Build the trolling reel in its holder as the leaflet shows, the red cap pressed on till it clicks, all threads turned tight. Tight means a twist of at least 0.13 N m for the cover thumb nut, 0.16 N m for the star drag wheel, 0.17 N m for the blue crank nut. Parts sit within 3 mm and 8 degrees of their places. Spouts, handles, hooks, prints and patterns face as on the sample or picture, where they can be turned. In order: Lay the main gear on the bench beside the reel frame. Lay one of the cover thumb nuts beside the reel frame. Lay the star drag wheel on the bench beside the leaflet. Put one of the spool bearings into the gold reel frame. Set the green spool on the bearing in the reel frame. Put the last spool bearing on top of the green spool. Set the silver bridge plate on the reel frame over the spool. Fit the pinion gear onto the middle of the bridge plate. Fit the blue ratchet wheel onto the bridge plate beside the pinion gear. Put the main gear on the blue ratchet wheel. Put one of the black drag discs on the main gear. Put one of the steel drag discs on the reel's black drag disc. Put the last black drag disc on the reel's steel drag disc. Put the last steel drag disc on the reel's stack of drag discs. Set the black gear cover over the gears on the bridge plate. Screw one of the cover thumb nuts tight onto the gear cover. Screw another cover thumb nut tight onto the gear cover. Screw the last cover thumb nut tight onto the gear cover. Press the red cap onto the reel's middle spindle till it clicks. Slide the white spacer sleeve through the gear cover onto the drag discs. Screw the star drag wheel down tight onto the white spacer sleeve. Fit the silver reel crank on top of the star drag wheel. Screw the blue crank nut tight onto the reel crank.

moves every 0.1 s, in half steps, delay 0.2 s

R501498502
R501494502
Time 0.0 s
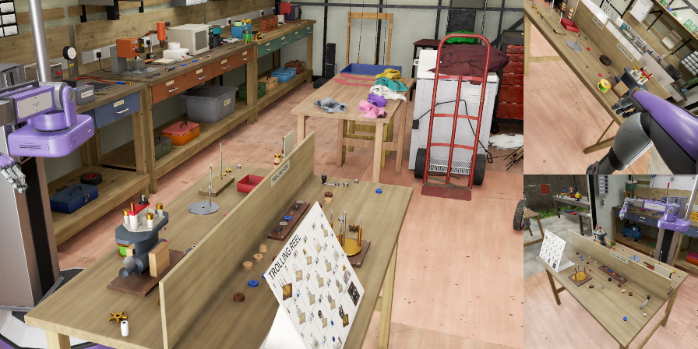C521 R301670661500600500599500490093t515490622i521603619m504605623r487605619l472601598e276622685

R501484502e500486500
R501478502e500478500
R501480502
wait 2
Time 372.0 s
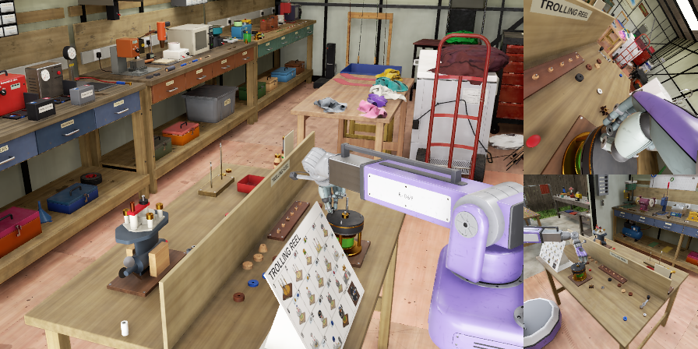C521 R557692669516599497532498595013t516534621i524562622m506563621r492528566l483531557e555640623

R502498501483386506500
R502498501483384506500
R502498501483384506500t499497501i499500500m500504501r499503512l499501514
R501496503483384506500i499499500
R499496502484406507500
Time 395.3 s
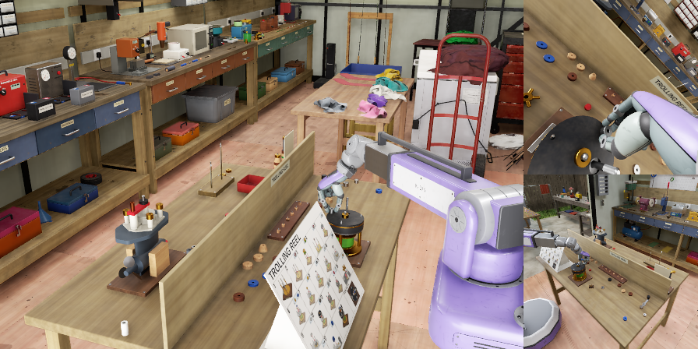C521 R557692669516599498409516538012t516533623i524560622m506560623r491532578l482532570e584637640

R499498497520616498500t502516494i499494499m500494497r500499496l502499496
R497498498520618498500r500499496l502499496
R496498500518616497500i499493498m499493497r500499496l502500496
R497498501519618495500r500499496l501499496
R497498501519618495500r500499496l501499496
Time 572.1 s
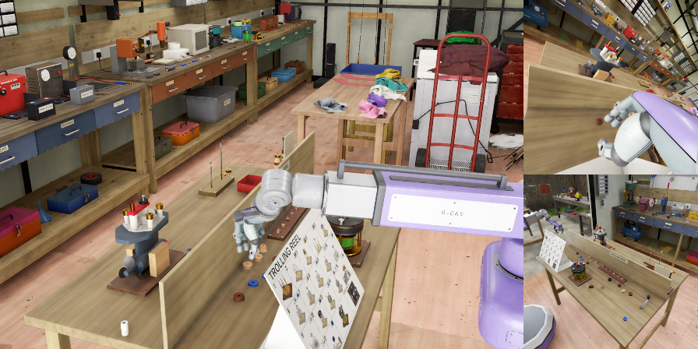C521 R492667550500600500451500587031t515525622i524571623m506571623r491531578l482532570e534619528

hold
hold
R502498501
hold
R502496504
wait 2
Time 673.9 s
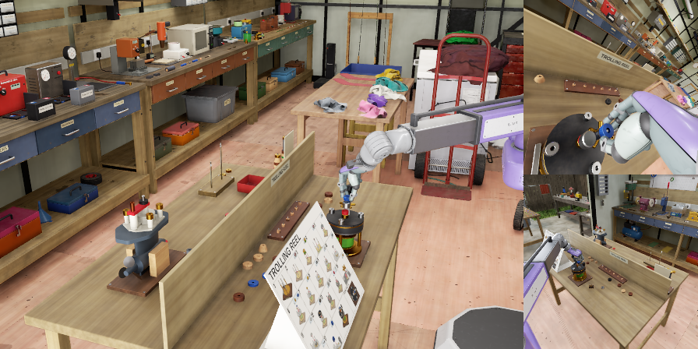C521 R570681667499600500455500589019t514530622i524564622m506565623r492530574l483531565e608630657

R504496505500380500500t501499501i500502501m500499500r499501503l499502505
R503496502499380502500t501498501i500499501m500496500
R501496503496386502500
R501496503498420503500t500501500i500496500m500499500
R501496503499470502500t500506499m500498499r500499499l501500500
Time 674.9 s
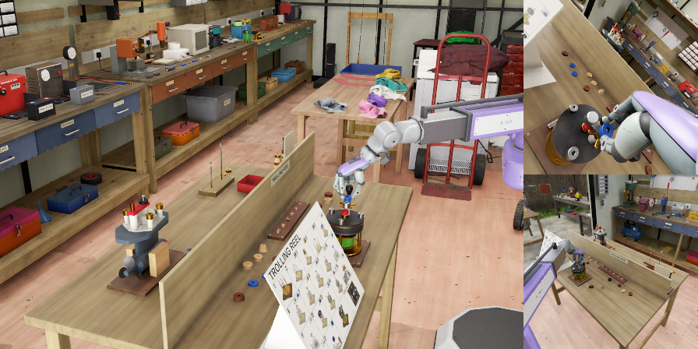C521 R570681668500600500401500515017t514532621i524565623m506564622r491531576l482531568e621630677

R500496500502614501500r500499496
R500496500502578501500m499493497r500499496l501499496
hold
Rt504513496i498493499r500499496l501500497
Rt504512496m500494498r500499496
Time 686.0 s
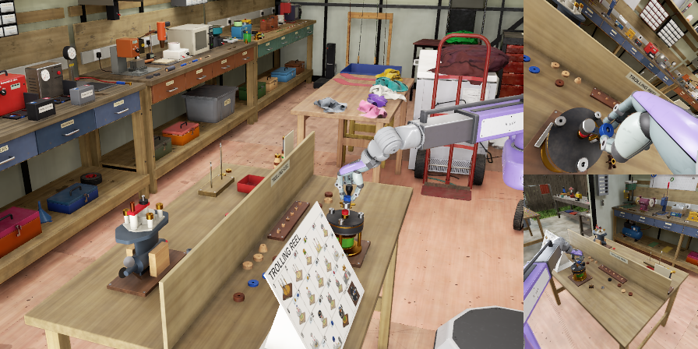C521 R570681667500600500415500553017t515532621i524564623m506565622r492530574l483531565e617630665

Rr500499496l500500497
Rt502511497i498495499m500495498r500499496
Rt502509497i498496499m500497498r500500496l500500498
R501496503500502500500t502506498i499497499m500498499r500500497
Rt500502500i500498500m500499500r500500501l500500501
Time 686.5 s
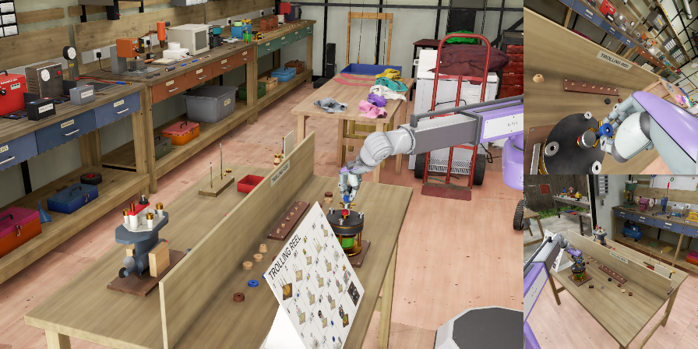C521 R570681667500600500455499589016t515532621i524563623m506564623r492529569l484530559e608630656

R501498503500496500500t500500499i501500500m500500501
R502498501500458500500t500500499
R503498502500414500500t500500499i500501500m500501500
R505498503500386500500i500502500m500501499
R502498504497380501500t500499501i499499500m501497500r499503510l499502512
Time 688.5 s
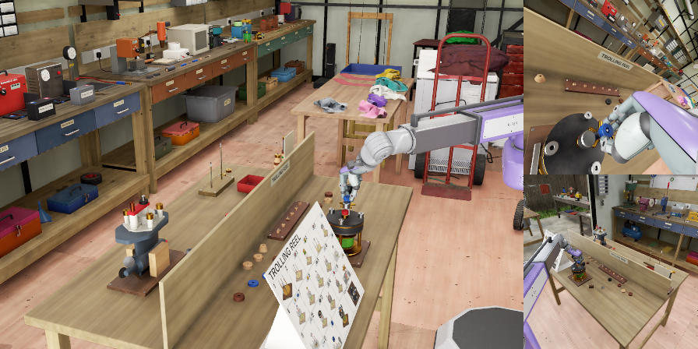C521 R570681667499600500454500589017t514531621i524563623m506562623r492528566l483531557e609630657

R502498501500502500500t501505499i500497500m500498499r500500499
R502498501499504502500t500501500i499500500m499500500r500500501
R502498501499480502500t500499500i500501500m500501500
R502498501500434500500
R503498502500398500500t500499500i500501500m501501500
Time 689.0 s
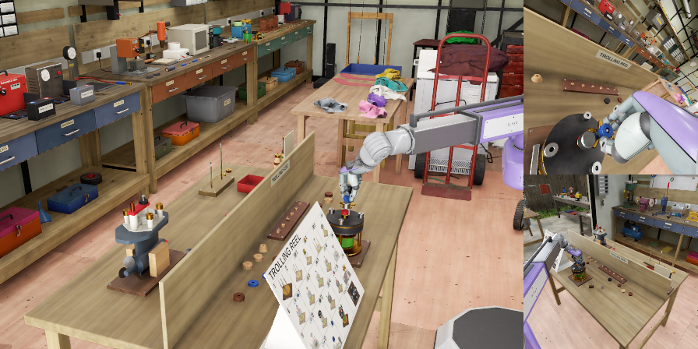C521 R570681667499600500456500590019t514530622i524564623m505563623r492528566l483531557e608630656

R503496502500382500500t500499500i500501500m500501500
R503496502499380502500t501504500i500497500m501500500r499503511l499502514
R502498501499378502500t502507499i500494499m500496499l499501513
R502496504498402503500t502514496i499490498m500492497r500502505l500501508
R500496504496444502500t502518493i498487497m499489496r500499496l501500497
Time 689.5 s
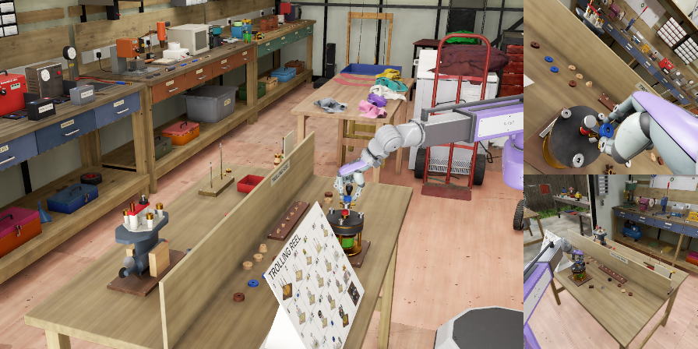C521 R570681667500600501403500523020t514530622i524565623m506565623r492529572l483531563e620630672

R501498503497502501500t501516494i498489498m500491497r500499496l502499496
R502498501498562499500t501515495r500499496l501499496
R503498499500604500500t501514495i499491498m500494498r500499496l501500496
R503496499500620500500t502512496i499492498l501500496
R502496501502622501500t502510497i499494499m500495498r500499496l501500497
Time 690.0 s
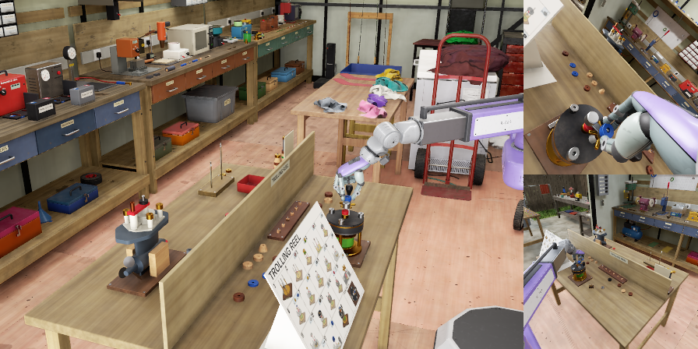C521 R570681667500600499401500515016t514532622i524563623m506563623r492530573l483531563e621630679

R502498501502622501500t503509497r500499496l500500497
R502496501503596499500t503508498i499495499m500496499r500499496
R502496501503554499500i499496499r500500496
Rt503507498l500500501
Rm499496498
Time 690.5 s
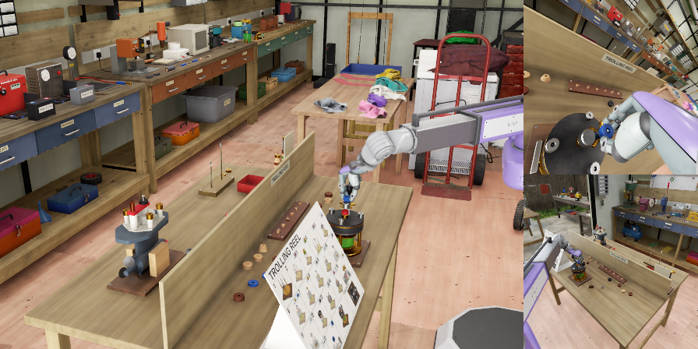C521 R570681667499600500452500588017t513531622i524563623m507563623r492528567l483531558e610630658

Rt503507498i499497499r500501499l500500503
R503498502500502500500t502505499m500498499l500500502
Rt501502500i500499500m500499500r500500499l501500500
R502498501500496500500t500499500i500501500m501501500r500499500l500500499
R502498501498458499500m500501500
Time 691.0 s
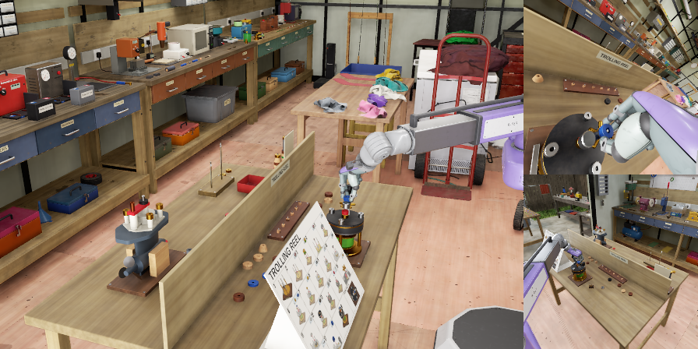C521 R570681667499600501455499590018t514530622i524563623m506563623r492529567l483531559e608630656

R502498501498414499500t500499500i500501500m500501500
R505496503500388500500t500499500i500501500m500501500
R503496502499380502500t501503500i499498500m500499500r499503511l499502513
R503498502499380502500t502505499i499496499m500497499
R501498503498386503500t502511497i499493499m500494498r499502506l500501508
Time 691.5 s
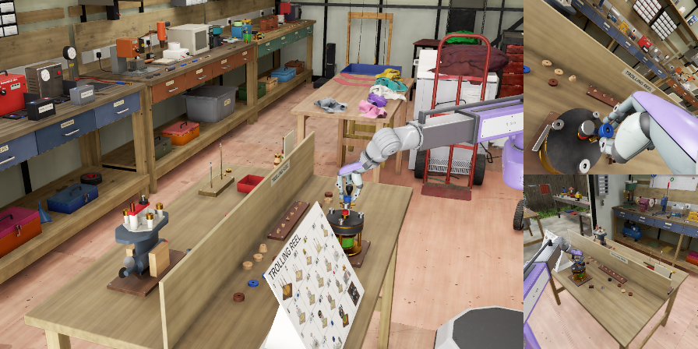C521 R570681667501600501415500552021t514529622i524565623m506565623r492528567l483531558e616630665

R501496503498422503500t502515495i499490498m500492497r500500497l501500498
R502496501496468502500i499489498r500499496l502500496
R503496499497534501500r500499496l502500496
R504496500498586499500t500511497i499493499m499496499r500499496l502500496
R503496499500614500500t501510497r500499496
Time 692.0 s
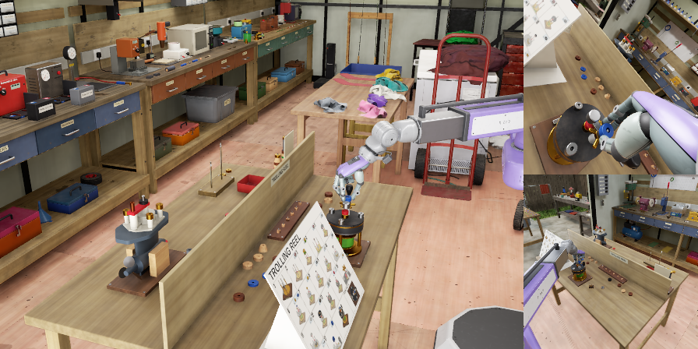C521 R570681668500600500400500492016t515531622i524563623m507563623r491530574l483532565e621630683

R502496501502622501500t503509497r500499496l501499496
R502496501502624501500t504507498i498495499m500496498r500499496l500499496
R502496501502616501500t504506498i499496499r500499496l500500498
R502496501503578499500t505505499m500497499r500500497l500500501
R502496501503536499500i499497500r500501499l500500503
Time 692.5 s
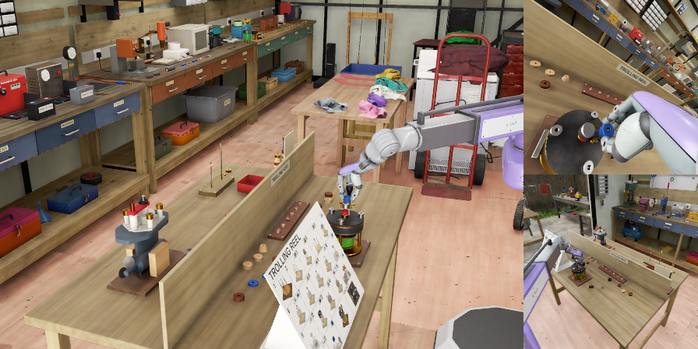C521 R570681667500600499428500569017t512532622i525563623m506564623r492529569l484531560e615630663

Rt505507498
Rt502506498
Rm500496498
Rt501503499i500498500m500498499r500500499l500500501
R503496502500504500500t500500501i500499500m500500501r500500499l500500499
R503496502500480500500t500499500i500501500m500501500r500500499
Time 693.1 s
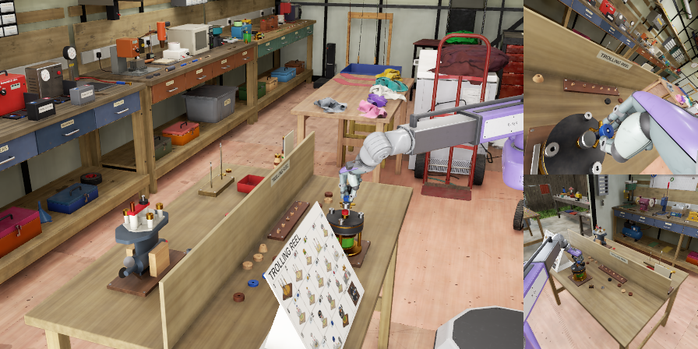C521 R570681667500600500455499589018t515531622i524563623m506564623r492529569l483531561e608630656

R503498502500436500500m500501500r500500499
R503498502500398500500t500499499i500501500m500501499r500500501
R503498502499382502500t500499500i500501500m500502500r500500501l500500501
R503496502497378501500t500503499i499497499m500498499r499502510l500502511
R502496504497378501500t501510497i498493498m500494498r499502507l500501510
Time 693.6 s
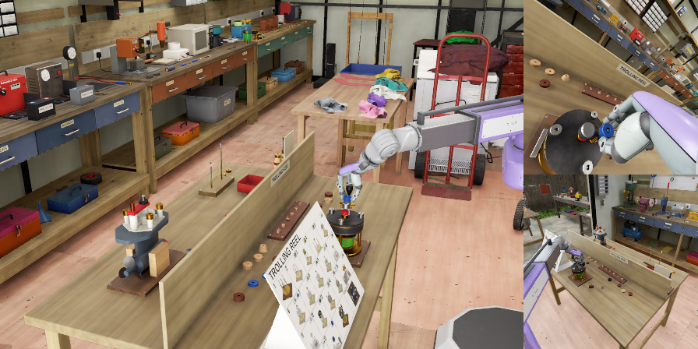C521 R570681667500600501427500569021t515529622i524564623m506566623r492529568l483531560e615630663

R500496504498402503500t502517495i498489498m500490497r500501501l500501504
R501496503498444503500t502523491i498485496m500487495r500499496l501500497
R503496502499502502500
R503496499500562500500t498516494i499489497m500495498r500499496l502500496
R503496499500602500500i498490498m499494498r500499496l501500496
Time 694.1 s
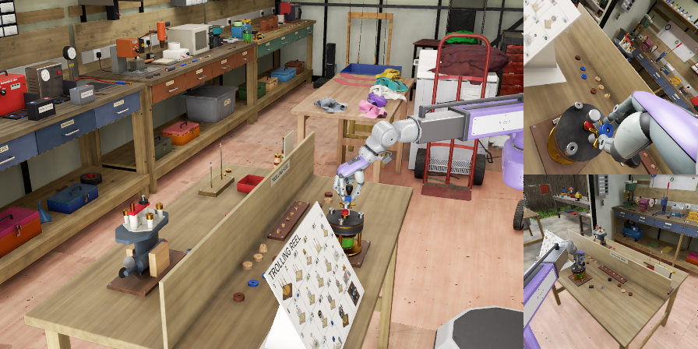C521 R570681668500600500400500490016t517532622i524563623m506563622r492530573l483531565e621630683

R502496501499620502500t500516494m499492497r500499496
R501496503501622503500t503517494m499489496r500499496l500500496
R501496503502622501500t506512496i498493498m500491496r500499496l500500497
R502496504503598499500t507510497i498495499m500493498r500500496l500500497
R502496504503554499500t508508498i498496499m500495498r500500496
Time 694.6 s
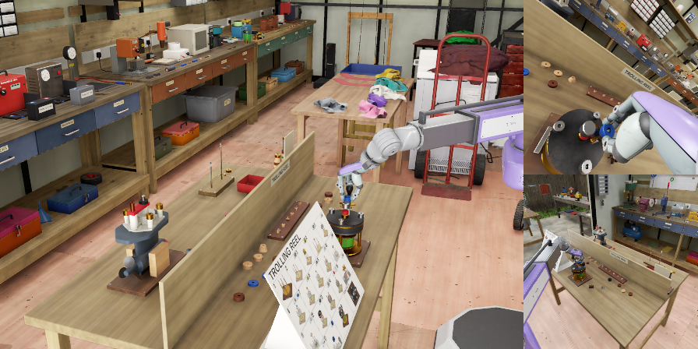C521 R570681667499600499428500569015t511533621i525561623m506565623r492529569l483531559e617630665

Ri498497499
Rt508508498i499498499r500500497
R505496503t507507498r500501498l501500501
R505496503498500499500t505505498i499498499m500497499r500501499
R502498501498502499500t500502499i499497499m500500501r500501500l500500501
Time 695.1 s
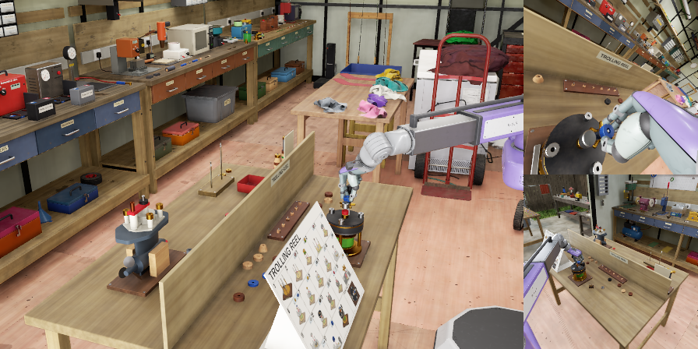C521 R569681667499600501455499589016t512532621i524562623m506564623r492528565l483531557e608630656

R500498500500496500500t498500500i500497500m500502501r500499500l499500500
R500498500500458500500t498500500r500499500
R502498501500414500500t499500500i500499500m500502500
R505498503498388499500t500499500i499500500m500502500l501500500
R505498503499380502500t503503500i499498500m500498500r499503513l500501514
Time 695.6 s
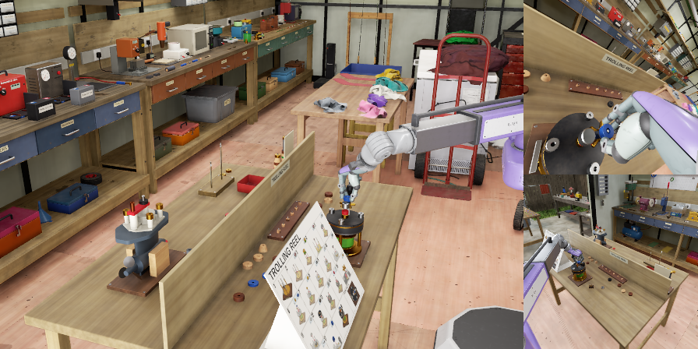C521 R569681667500600500441500581019t512530622i525563623m506565623r492528565l482531557e610630657

R502496504499380502500t503508498i498495499m500495498r499503511l500501513
R502496504498386503500t503514496i498491498m500492497r499502505l500501507
R502496501498420503500t502516495i498488498m500492497r500499496l501500497
R502496501496468502500t500514495m500494498r500499496l502500496
R503496499497534501500t497511496i499490498m500496499r500499496l501500496
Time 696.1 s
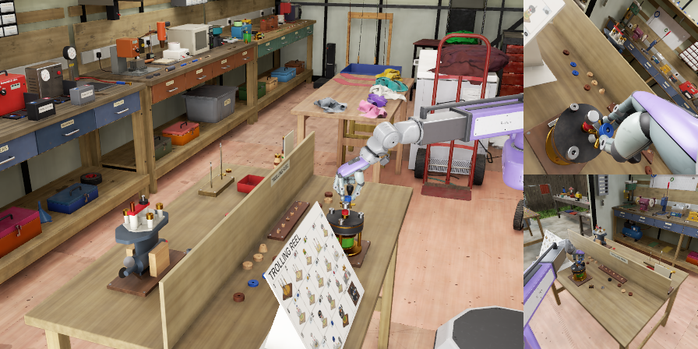C521 R570681668500600501400500497016t517532622i524564623m506562622r491531575l482532567e621630679

R503496499498584499500t496512496i499492498r500499496l501500496
R503496499500614500500t496511496m500497499r500499496
R502496501502622501500t499509497i498494499r500499496l500500496
R501496503502622501500t503506498i498496499m500496498r500499496
R502496501502614501500t506503499i499497499m500497499r500500497l501500500
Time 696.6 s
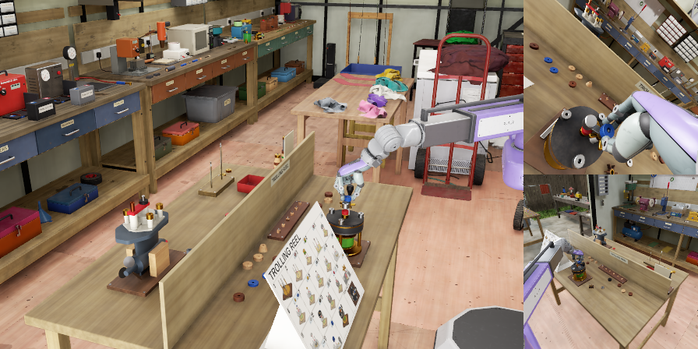C521 R570681667500600499410501544015t510533621i525562623m506564623r492529569l483531560e620630672

R502496501503576499500t508504499r500501498l501500502
R503496499503534499500t509505499r500501500l501500503
R503496502l500500503
Rt504507498i498496499
Rt503508498i498495499m500497499r500500498l500500501
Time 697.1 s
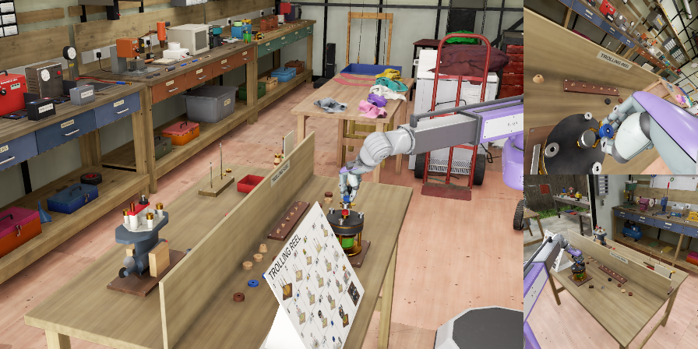C521 R570681667499600500455499589017t513531621i525563623m506563623r492529568l483531559e608630656

Rt501504499i499497499m500498499r500500499
R502498501500504500500t500499500i501499500m500501500r500500499l500500499
R502498501498480499500i501500500r500500501
R502498501498434499500t500499500m500501500r500500501
R503498502500398500500t500499500i500501500m500501500r499500500l501500500
R505496503499384502500t500498500m500502500r500500499
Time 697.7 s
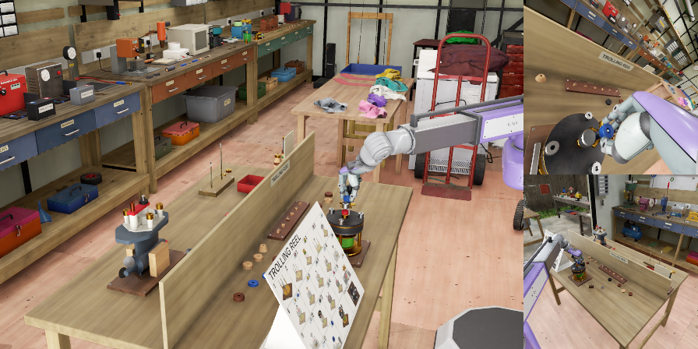C521 R569681667500600500448500585019t513530622i525564623m506564623r492529568l483531559e608630657

R503496502499380502500t502504499i498496499m500498499r499502509l499501511
R502496504499378502500t503512497i497492498m500494498r500502506l499500509
R501496503498402503500t504519494i497487497m500490497r500501501l500500504
R501496503498442503500t503522491i497485496m500488495r500499496l501500496
R502496501497502501500m500490496l502500496
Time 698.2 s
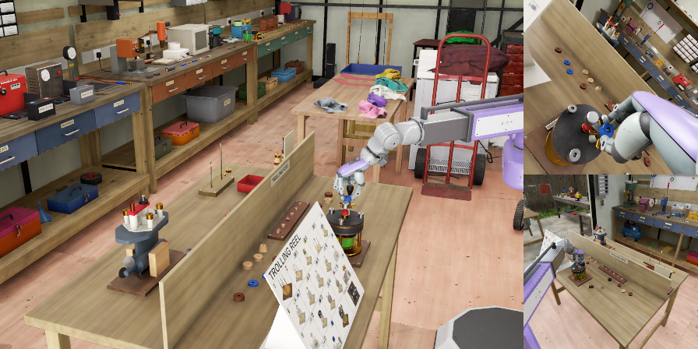C521 R570681668501600501400501504017t515532621i524564623m506563622r491531575l482531567e621630677

R503498499498562499500t498518493i498487497m500493497r500499496l501500496
R503498499500604500500t497518493r500499496l501500496
R502496501502620501500t499517494i498488497r500499496
R501496503502624501500t503514495i498490498m500492497r500499496l501500497
R501496505502624501500t507511497i498493499m500493498r500500496l500500498
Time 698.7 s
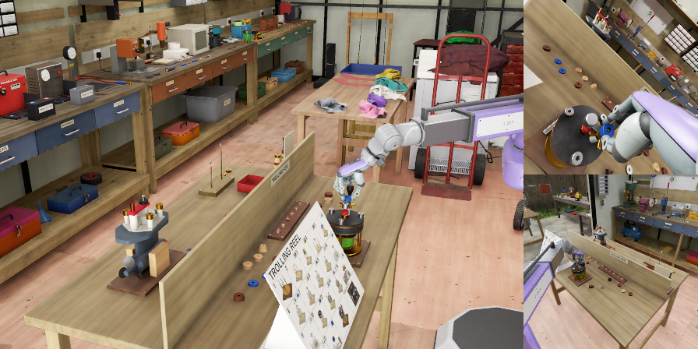C521 R570681667500600500406500534014t511533621i525562623m506564622r492529569l483531560e621630675

R503496502502598501500t510508498i498495499m500495498r500500496l500500498
R503496499502554501500t511506499i498497499m500497499
Rt512504499m500499499r500501498l501500501
Rt511503500i499498500m500499500r500501500l501500503
Rt509503500r500501502l501500505
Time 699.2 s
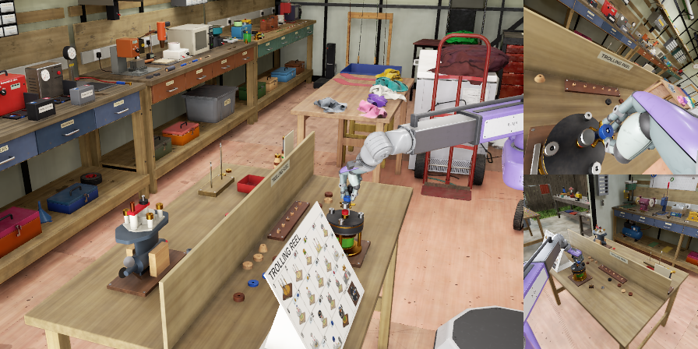C521 R570681667499600500455500589014t507533621i525562623m506563622r492528565l483531557e609630657

Rt503504499l500500502
R502498504500504500500t499502500i499499500m500499500r500500499l500500499
R503498502500498500500t497500500i499500500m500500499
R503498502500458500500i500501500m500501499l500500498
R503498502500414500500t498499499i500501500
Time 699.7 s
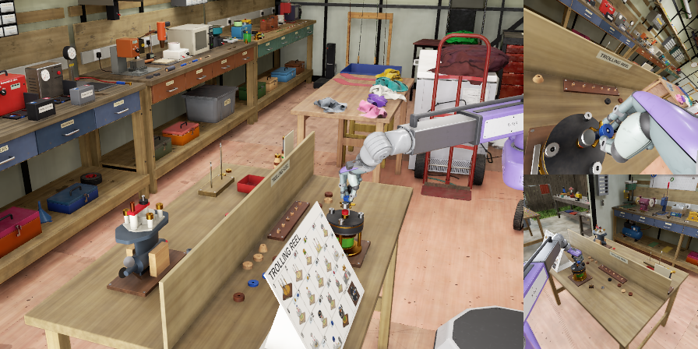C521 R570681667499600500456499590018t515531622i525563623m506564623r492529567l483531558e608630656

R504498505500386500500i500501500m500501500
R502498504500380500500t502504499i499497499r499502512l499501514
R502496504499378502500t503511497i498492498m500497499r499502510l500501512
R502496501499386502500t504519494i498488497m500492497r499501504l500501507
R501494503498422503500t503523491i498485496m500489496r500499496l501500497
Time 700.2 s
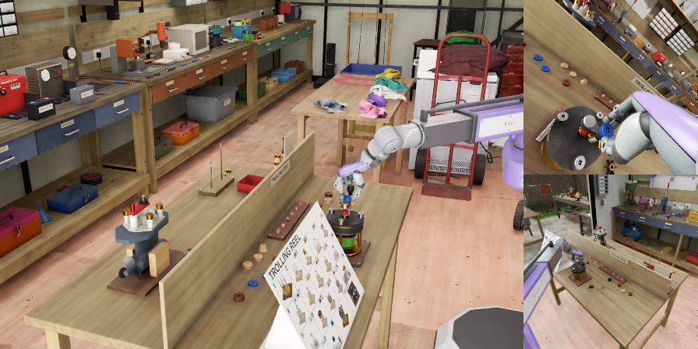C521 R570681667501600501406501533019t513531621i524565623m506566622r492530572l482531563e619630670

R501496503498470503500r500499496
R502496501497534501500t499522491r500499496l502500496
R502496501498584499500t497522491i497487497m500492497r500499496l501500496
R502496501500612500500t498520492i497488497r500499496
R501496503502622501500t501519492i497490497r500499496l501500496
